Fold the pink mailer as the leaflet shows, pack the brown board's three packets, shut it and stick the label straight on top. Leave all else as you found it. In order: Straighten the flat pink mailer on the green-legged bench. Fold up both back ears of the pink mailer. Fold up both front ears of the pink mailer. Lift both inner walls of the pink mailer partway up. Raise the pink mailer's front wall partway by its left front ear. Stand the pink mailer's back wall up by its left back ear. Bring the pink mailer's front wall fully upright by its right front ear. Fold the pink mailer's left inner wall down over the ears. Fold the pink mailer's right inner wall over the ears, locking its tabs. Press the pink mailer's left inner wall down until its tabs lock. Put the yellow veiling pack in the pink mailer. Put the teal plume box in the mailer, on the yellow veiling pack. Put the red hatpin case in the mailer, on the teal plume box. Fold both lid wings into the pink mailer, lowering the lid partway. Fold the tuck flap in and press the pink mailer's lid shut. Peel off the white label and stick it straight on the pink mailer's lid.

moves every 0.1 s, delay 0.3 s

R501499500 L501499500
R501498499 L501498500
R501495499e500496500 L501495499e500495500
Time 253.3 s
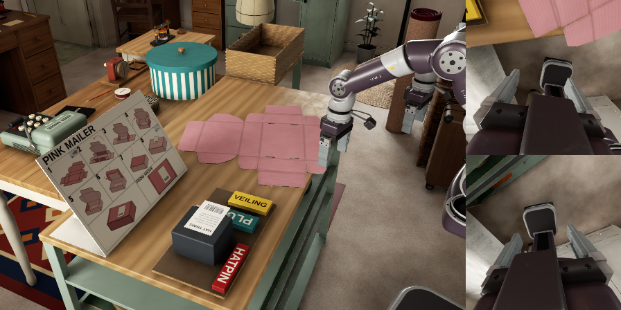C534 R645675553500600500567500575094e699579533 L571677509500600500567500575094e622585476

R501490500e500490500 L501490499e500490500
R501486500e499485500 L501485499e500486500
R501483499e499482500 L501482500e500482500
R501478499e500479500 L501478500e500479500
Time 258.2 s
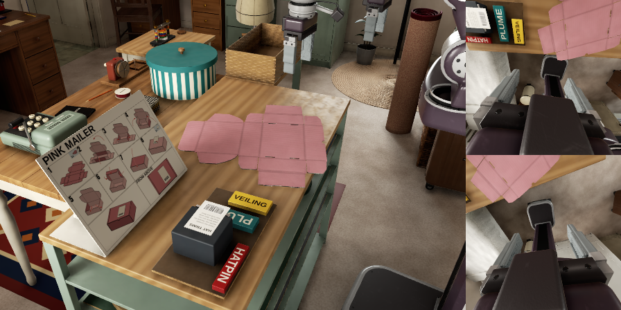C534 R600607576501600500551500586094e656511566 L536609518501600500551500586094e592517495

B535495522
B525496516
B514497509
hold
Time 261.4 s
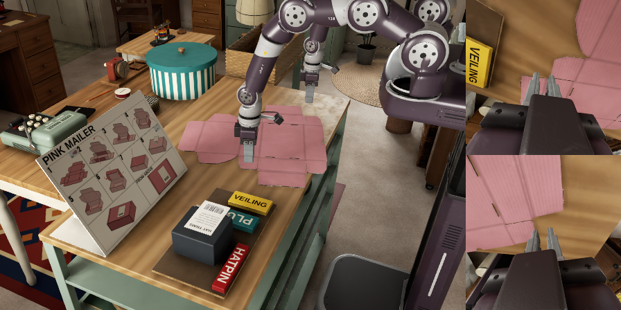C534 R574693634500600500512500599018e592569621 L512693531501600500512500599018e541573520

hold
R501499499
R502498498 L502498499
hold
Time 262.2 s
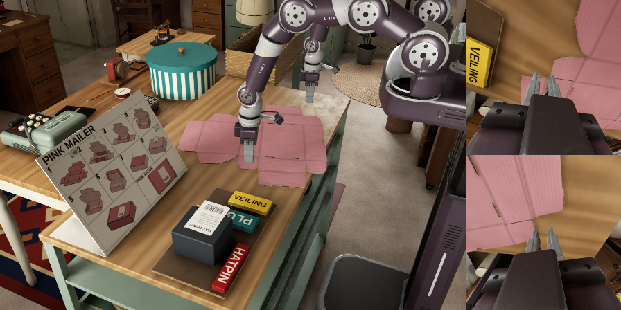C534 R574693634500600500512500599018e592569621 L512693531501600500512500599018e541573520

R502512499 L503512499500499501500
R502524499 L505525498
R502530500501499500500 L505531498
R502529500 L504529498501499501500
R501521500 L503521498
R501512499 L502513498
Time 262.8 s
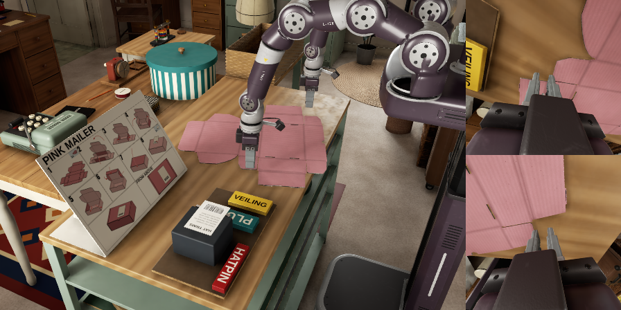C534 R575701634500600500511500599018e591577622 L513702530500600500511500599018e540580520

R502505499 L502506499500500500500
R502504499
hold
hold
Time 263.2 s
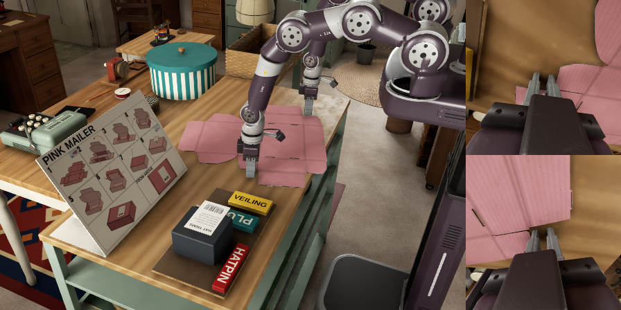C534 R575707634500600501511499599018e590582623 L513708530499600500510500599018e540586520

R499501496 L505501502
R496499493 L506499504500501500500
R497498490500503501500 L496498505500504500500
R501498487500507501500 L482498505500507500500
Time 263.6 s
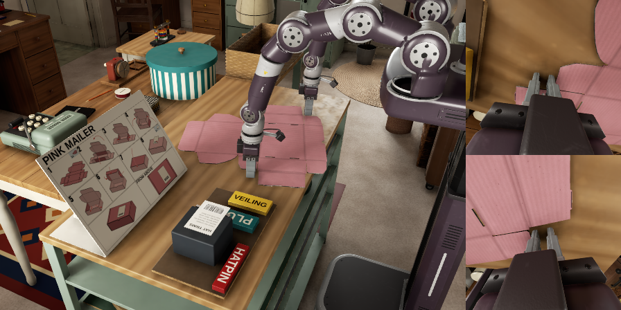C534 R575707634500600500511500599017e590582622 L514708530499600500510500599019e540586520

R504498486500509500500 L475498505500508500500
R505499485500509500500 L476498505501508500500
R506499485500509500500 L478498507501508500500
R507499485500509500500 L480498508500509501500
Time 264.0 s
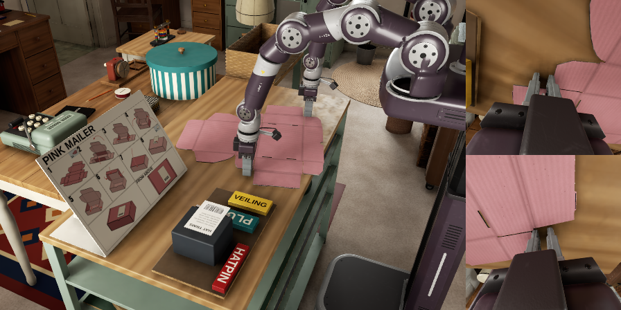C534 R574707629500600500519500598018e589581619 L508708533500600500519500598018e539588521

R508500486500508500500 L482499509500509501500
R509500486500508500500 L483499510500509501500
R510499486500509500500 L485499511500509500500
R510499487500508500500 L487498511500508500500
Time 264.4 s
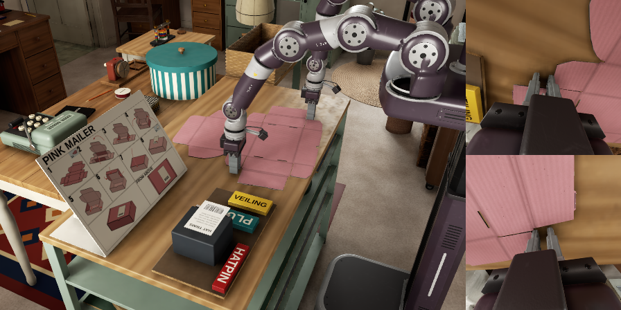C534 R577707623500600500532500595018e588580616 L498707536500600500531500595018e538594521

R510497493500505500500e505498496 L489497506
R508493500 L492494500
R496479507501500501500e507483500 L495490497500500501500
R480467513501500502500e506474497 L498485498
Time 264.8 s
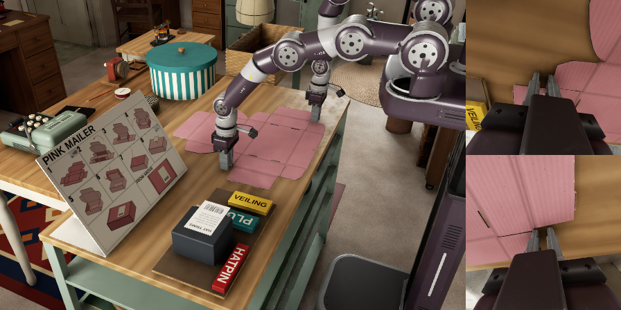C534 R581707619500600500542500591018e589580614 L492707540500600500541500591018e538600522

R463475518501500503500 L500485498
R449489523502500504500 L500486499501500501500
R442497526502500504500 L498486500501500502500
R442497527502500504500 L497486501502500504500
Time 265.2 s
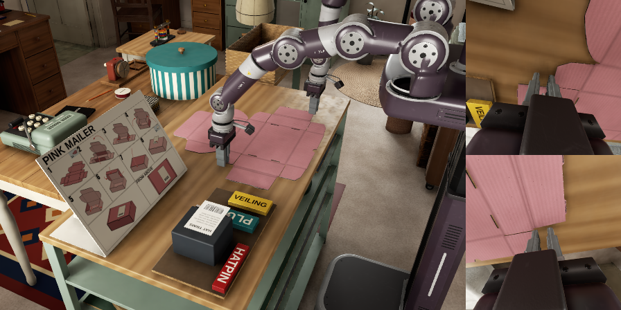C534 R575697623498600501542500591018e592573613 L490703539499600500541500591018e538597521

R442496526502500505500 L498489502503500506500
R445496525503500505500 L499492502503500508500
R460497518502500504500 L500495501502500506500
R475497511502500503500 L500497500502500504500
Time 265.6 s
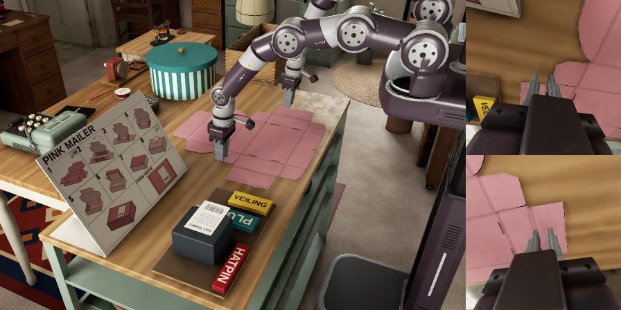C534 R547696635491600504542500591018e586580614 L489697540493600503541500591018e538588521

R488498505 L500498500
R496499502
hold
hold
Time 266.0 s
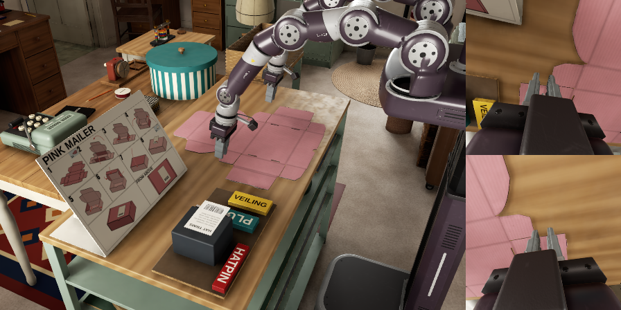C534 R535695641488599506542499591018e584586615 L488696540487599506541500591018e538584521

R501499500
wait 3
R501509499500499500500 L502509499
R501519498 L503519499
R500523498500499501500 L504523499500499500500
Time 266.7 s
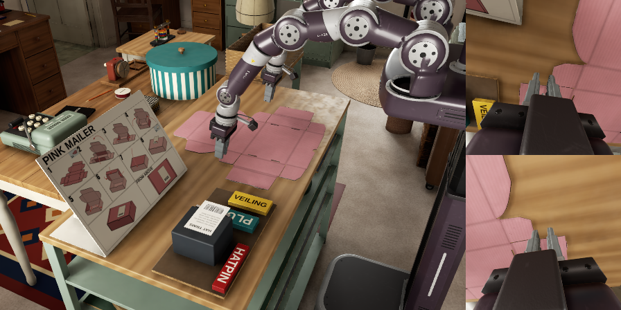C534 R534695641488599507542499591018e583587615 L488696540487599506541500591018e538584521

R499521498500499501500 L503522499
R501517499 L503517498
R502512499 L502511499
R501505500 L501505500
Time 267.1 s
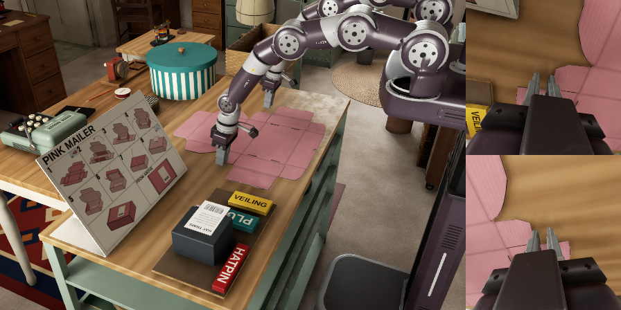C534 R534704641487599506540500591018e583596614 L489705540487599505540500592018e538593521

hold
hold
R500501497 L502501502
R499500495 L502500504
